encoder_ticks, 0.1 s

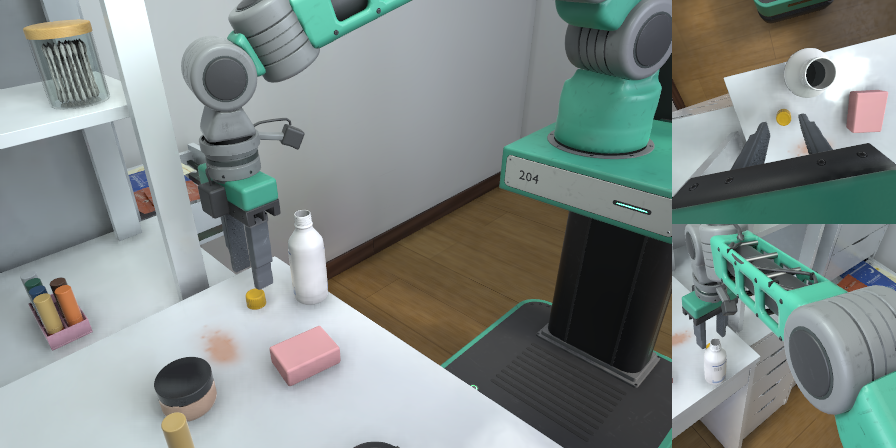R joints 17 45 14 56 0 65 -17, 649 -179 59, 0 0 -100, 0 100 0, 46. Torso joints 446. Camera 915 342 438, -55 -68 -49, -76 65 -6
2239,2560,2209,2686,2052,2782,1854,46,446

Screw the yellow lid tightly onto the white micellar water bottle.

2240,2576,2216,2682,2052,2763,1854,46,446
